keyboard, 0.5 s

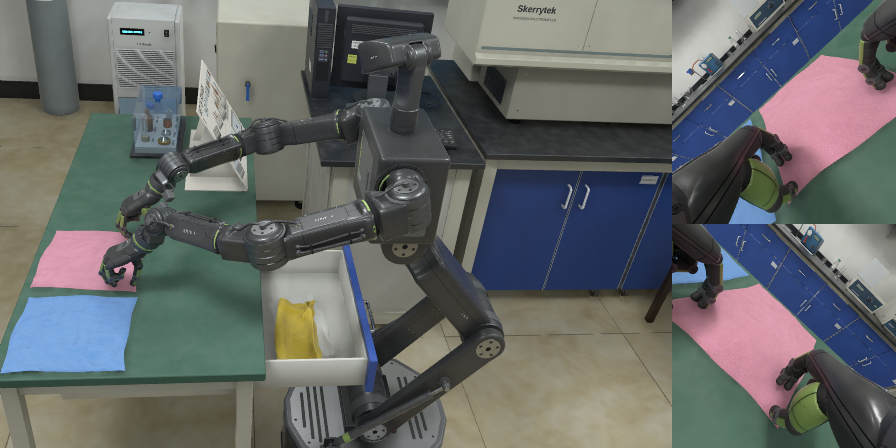R -441 1101 1559, 0 100 0, -97 0 -24, 28, tips 15 25 124, 24 69 126, 7 69 125, -10 40 66, -21 39 59. L -427 1101 1355, -1 100 0, 100 1 1, 28, tips 15 -26 124, 24 -69 125, 6 -69 126, -10 -40 66, -21 -39 60. Base. Camera 1918, 5 55 84, 100 -9 0

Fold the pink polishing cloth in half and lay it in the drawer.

R> d1 f5 w1 L> f5
